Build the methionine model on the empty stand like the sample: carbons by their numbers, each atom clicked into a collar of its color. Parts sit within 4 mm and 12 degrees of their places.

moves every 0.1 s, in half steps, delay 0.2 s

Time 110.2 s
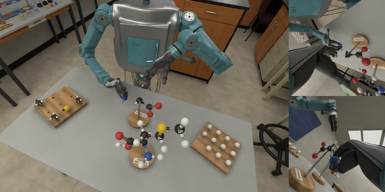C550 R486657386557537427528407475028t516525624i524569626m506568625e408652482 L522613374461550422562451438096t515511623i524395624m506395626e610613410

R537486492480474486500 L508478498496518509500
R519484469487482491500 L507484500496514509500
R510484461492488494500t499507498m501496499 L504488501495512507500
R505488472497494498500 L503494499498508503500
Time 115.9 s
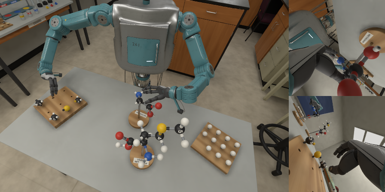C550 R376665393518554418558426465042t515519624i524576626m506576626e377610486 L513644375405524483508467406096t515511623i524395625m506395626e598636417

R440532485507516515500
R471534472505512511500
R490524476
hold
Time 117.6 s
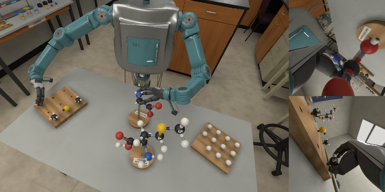C550 R358676385500560420561437452042t515518624i524576626m506576626e382623474 L506646375404523483508464407096t515511623i524395625m506395626e593637416

R499502497t500504500i500496500m500497500 L498500499t500496501i500505501m500502500
R501504496t500506500i500493500m500495500 L496500499t500491501i500510501m500507500
Rm500495500 Lt500489501i500506501m500511500
Rt500505500i500494500m500495500 Lt500497501i500501500m500504500
Rt500504500m500495500 Lt501496503m500497500
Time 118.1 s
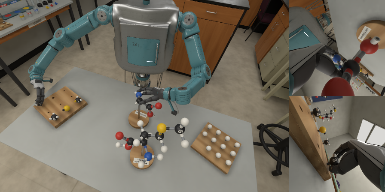C550 R358676385500560420561437452036t515521624i524572626m506573626e383624473 L506646375404523483508464407095t515509624i524400626m506397626e593637416

Rt500501499m500499499 Lt500492503i499503501m500499500
Rt501505499i499496499m500498499 Lm500501500
Rt501508498 Li500504501m500502500
Lt500494501i500505501m500503500
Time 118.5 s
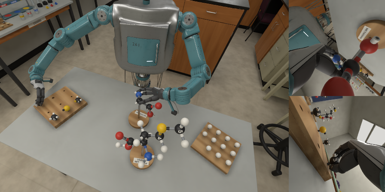C550 R358676385500560420561437452030t515524625i524568626m506569626e383624473 L506646374404523483508464407092t515506625i524401626m506399626e593637416

Rt501508499i499495499m500496499
Lt500493501
hold
Rm500497499
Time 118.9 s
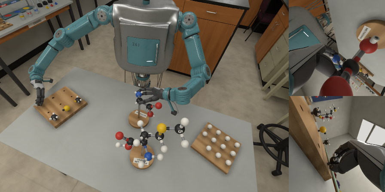C550 R358677385500560420561437452028t515525624i524568626m506569625e383624473 L506646375404523483508464407090t515506625i524402626m506400625e593637415

hold
hold
hold
hold
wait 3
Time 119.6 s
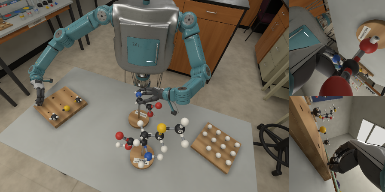C550 R358677385500560420561437452028t515525624i524567626m506568625e383624473 L506646375404523483508465407090t515505625i524402626m506400625e592637415

hold
hold
hold
hold
Rt500508498
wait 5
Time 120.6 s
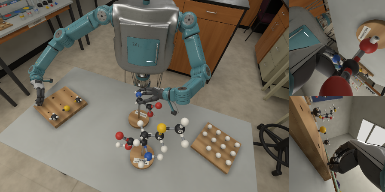C550 R358677385500560420561437452028t515525624i524567626m506568625e383624473 L506646375404523483508465407090t515505625i524402626m506400625e592637415

hold
hold
Lt499494501
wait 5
Lt500494501
hold
Lt500493501i499505500m500503500
hold
L500500500
hold
hold
hold
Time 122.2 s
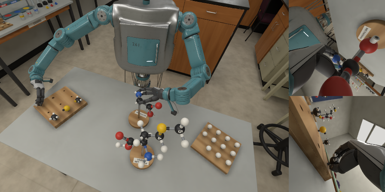C550 R358677385500560420561437452028t515525624i524567626m506568625e383624473 L505646375404523483508465407089t515506624i524402625m506401625e592637415

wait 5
L500498500500494486500
L499496502502490472500m501502501
L499496502502492480500t500494501i500504501
hold
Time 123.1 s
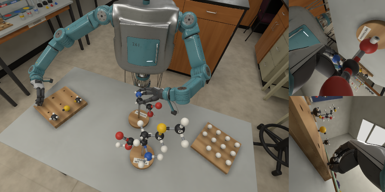C550 R358677385500560420561437452028t515525624i524567626m506568625e383624473 L505646374405526482508464407089t514505624i524402625m506401625e593636415

L503502499499502509500m500502500
L503504499497506518500
L501502498500506514500
hold
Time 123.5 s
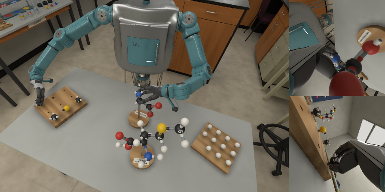C550 R358677385500560420561437452028t515525624i524567626m506568625e383624473 L505646375408533479508464407089t515505624i524402625m507400626e593635414

L500500500499500502500
hold
hold
hold
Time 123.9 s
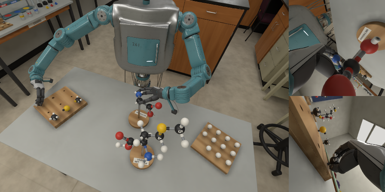C550 R358677385500560420561437452028t515525624i524567626m506568625e383624473 L505646374405527482508465407089t514505624i524402625m506400626e593636415

Lt501495501
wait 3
Rt499508499m500498500
hold
hold
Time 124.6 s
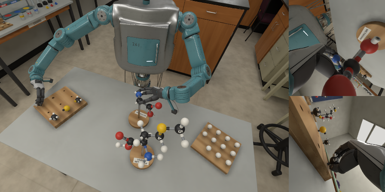C550 R358677385500560420561437452028t515525624i524567626m506568625e383624473 L505646374405526482508464407089t515505624i524402625m506400626e593636415

hold
hold
hold
hold
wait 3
